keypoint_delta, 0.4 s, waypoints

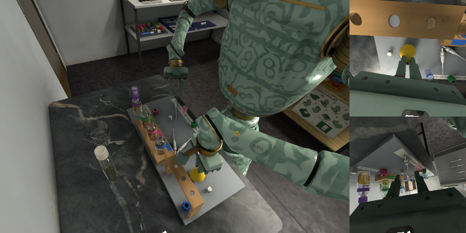R 37 536 640, 5 65 -76, 99 5 11, 36. L 113 524 259, 1 100 0, -32 0 95, 11. Base. Camera 607, 4 74 67, 100 -6 0

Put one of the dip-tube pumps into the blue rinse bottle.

R505504505492509509492503500 L501500500500499497497499505 B500500500
